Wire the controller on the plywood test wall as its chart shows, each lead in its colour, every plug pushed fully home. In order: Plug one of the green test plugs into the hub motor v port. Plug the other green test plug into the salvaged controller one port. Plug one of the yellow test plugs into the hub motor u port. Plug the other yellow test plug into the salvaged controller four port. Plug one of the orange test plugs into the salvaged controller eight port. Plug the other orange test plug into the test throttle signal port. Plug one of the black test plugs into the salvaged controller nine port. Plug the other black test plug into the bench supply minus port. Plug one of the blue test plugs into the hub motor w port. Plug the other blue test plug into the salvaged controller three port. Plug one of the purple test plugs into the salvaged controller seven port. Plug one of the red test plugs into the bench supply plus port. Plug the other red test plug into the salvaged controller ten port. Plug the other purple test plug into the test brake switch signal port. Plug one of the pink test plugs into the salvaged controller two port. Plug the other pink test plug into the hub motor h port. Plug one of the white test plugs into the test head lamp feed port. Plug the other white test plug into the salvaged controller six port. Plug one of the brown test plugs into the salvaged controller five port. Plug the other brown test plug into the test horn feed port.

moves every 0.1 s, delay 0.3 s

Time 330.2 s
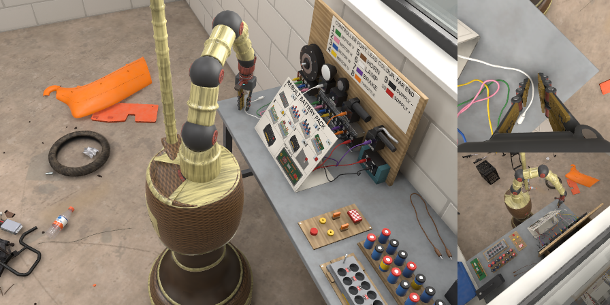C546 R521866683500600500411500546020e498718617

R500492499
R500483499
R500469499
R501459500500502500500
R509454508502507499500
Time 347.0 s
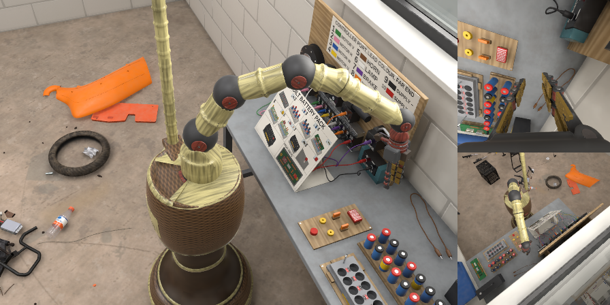C546 R653825527511599488576500565040e550712540

B499449500
B499442500
B499438499
B499437499
B500438500
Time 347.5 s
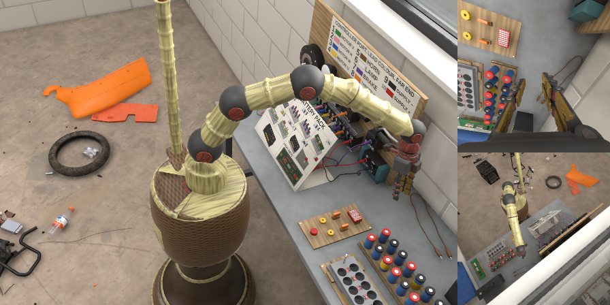C546 R659825510511599487576500566040e557712524

B500441500
B499446500
B499454500
B499464500
B500475500
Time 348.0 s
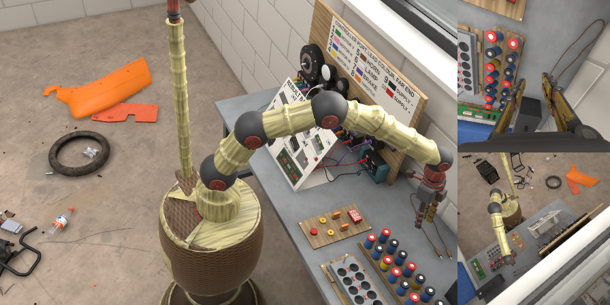C546 R670825480511599488576500565040e568712494

B500487500
hold
hold
hold
hold
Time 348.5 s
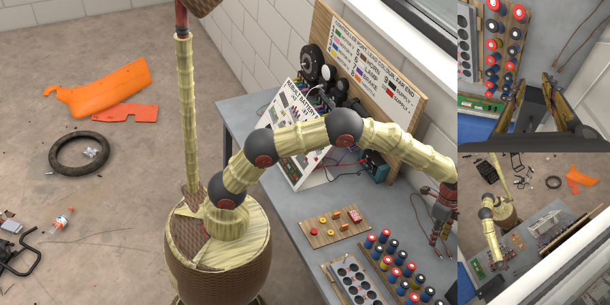C546 R676825464511599488576500565040e574711478

hold
hold
hold
R502503503500502500500
R506509506500505500500
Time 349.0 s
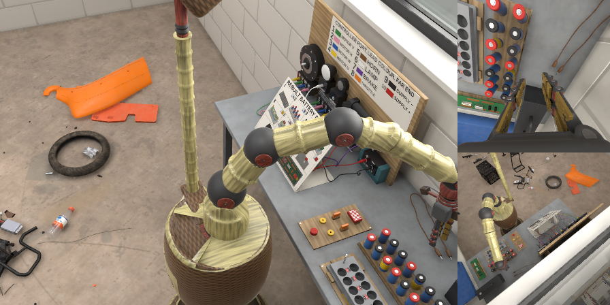C546 R676825464511599488576500565040e574712478

R514519512500510500500
R522525517500514500500
R526532521500517500500
R528534522500518500500
R524534520500518499500
